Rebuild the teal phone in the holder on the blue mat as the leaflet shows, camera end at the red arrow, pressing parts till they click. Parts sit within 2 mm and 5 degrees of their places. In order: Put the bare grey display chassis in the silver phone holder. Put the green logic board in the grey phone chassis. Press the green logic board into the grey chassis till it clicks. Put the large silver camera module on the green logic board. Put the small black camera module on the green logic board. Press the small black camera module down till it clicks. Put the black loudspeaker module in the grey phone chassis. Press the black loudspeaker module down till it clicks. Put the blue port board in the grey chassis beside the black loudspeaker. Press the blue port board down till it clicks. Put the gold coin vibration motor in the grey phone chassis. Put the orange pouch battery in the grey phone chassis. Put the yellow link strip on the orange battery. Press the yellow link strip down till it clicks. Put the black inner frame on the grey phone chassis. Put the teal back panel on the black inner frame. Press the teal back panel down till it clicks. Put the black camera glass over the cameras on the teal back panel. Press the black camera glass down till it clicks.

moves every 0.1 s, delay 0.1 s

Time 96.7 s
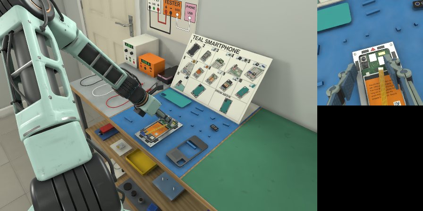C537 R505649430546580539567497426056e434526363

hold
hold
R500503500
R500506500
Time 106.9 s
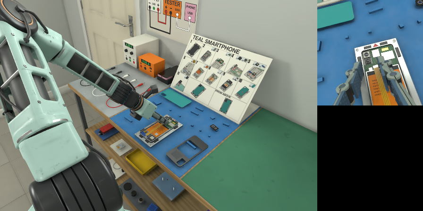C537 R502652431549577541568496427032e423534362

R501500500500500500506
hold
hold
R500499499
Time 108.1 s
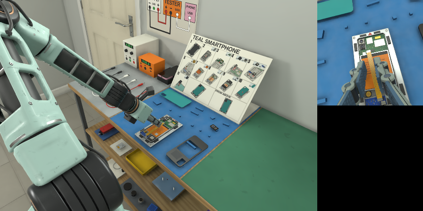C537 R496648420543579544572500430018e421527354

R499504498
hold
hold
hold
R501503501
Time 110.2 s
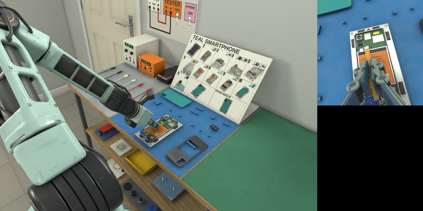C537 R496651420542579545572501431002e418531356

R500502500500500500503
hold
hold
hold
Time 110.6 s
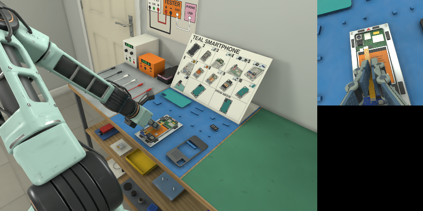C537 R496651420542579545572501431007e418531356

R500500500
hold
hold
hold
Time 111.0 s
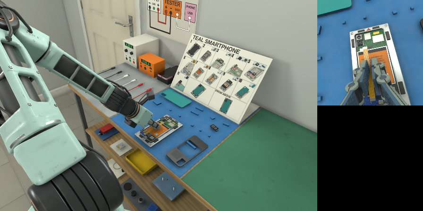C537 R496651420542579545572501431008e418531356

hold
R500498501
R499495500500500500508
R495494496500501500500
R488494491500502500500
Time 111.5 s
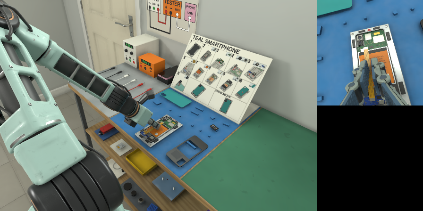C537 R496650420542579545572501431008e419530355

R481496487500503500500
R478499484500504500500
R482501487
R489503492
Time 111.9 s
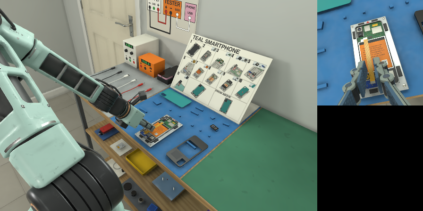C537 R489648415544579543569501428016e414527348

R496503497499501500500
R499501499
R500500500500500500500
hold
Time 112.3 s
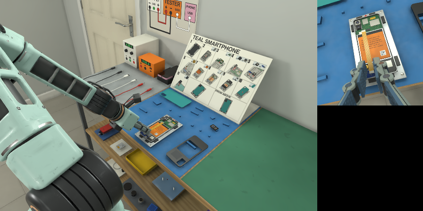C537 R486649413545579542568500427016e412527346

hold
R501503501
R502506502500501500500
R502506502
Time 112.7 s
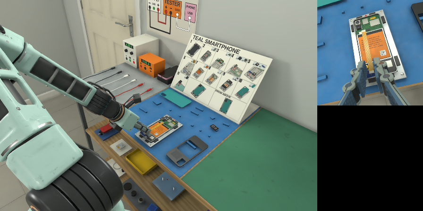C537 R486650413545579542568501427016e411528346

R501504501
R500503500
hold
hold
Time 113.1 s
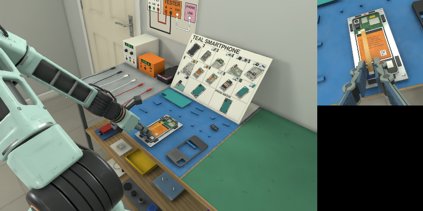C537 R486652413545579542568501426016e411530348

R500501500500500500492
hold
hold
R500501499
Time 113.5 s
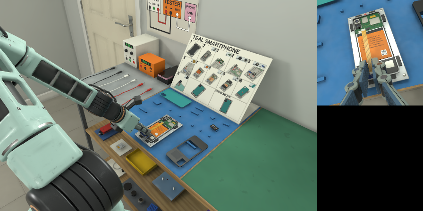C537 R486652414545579542568501426009e410530348

hold
R500501500499500500497
hold
hold
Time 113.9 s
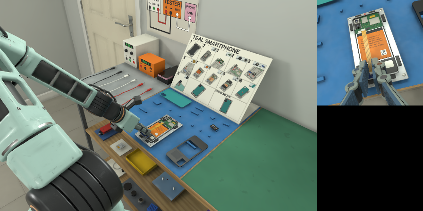C537 R486652413545579542568500426009e410530348

R500498500
R501495499
R503495498500499500500
R505498496
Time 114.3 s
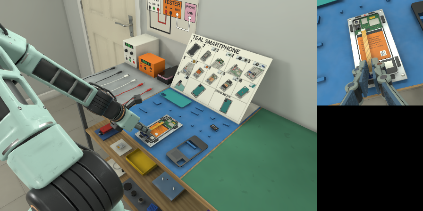C537 R487650413545579542568500426009e411529347

R505500496500499500500
R505501497
hold
hold
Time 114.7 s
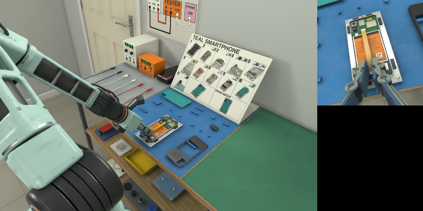C537 R489650411544579542569500427009e411529347

hold
R500501500
R500502500500500501500
R500502500
R500502500
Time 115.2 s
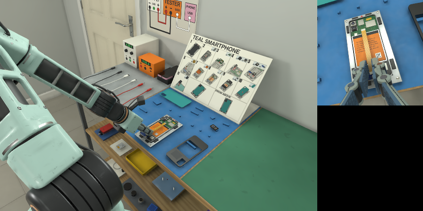C537 R489651412544579542569501427009e412529348

hold
hold
R501501500499499501500
R501500500498499502500
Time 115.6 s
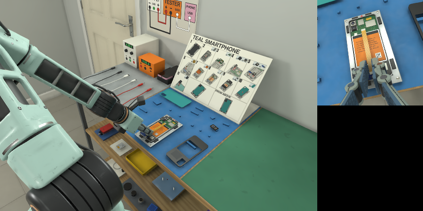C537 R489651412544579542569501427009e412529348

hold
hold
hold
R500501500500500500504
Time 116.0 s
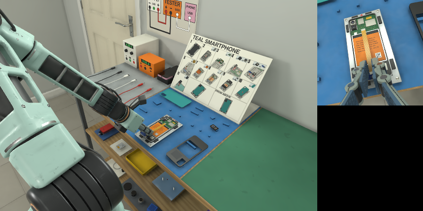C537 R489651411542581541569501428009e415527349

hold
hold
hold
hold
